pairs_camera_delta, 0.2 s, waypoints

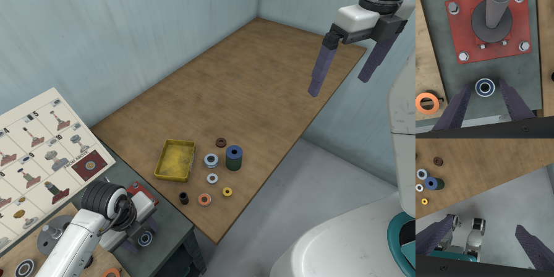R 308 -130 521, 5 62 78, 95 -28 16, 128. L -175 273 614, 6 62 78, 67 -60 43, 60. Base. Camera 658, -6 -62 -78

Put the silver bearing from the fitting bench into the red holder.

L: position x=+0 y=+0 z=+1 rotation rx=+0.0 ry=-0.1 rz=+0.0 | base forward=+0 left=+0 turn_left=+0.0
